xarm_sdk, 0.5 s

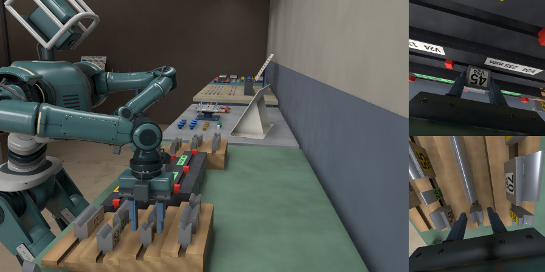R 469 -416 89, 0 -1 -100, 100 0 0, 46. L 401 2 84, 64 0 -77, 0 100 0, 45. Base. Camera 665 -1099 470, -11 96 -24, 99 11 3
right.set_servo_cartesian([469.4, -415.5, 89.0, 179.8, 0.4, 90.2])
right.set_gripper_position(356)
left.set_servo_cartesian([401.1, 1.5, 84.0, 179.9, 39.8, 179.8])
left.set_gripper_position(347)
base.move(0.0, 0.0, 0.0)

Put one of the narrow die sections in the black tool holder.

right.set_servo_cartesian([469.4, -415.7, 78.9, 179.7, 0.4, 90.2])
right.set_gripper_position(124)
left.set_servo_cartesian([401.0, 1.3, 73.3, 179.9, 39.8, 179.8])
left.set_gripper_position(268)
base.move(-0.2, 0.0, 0.0)
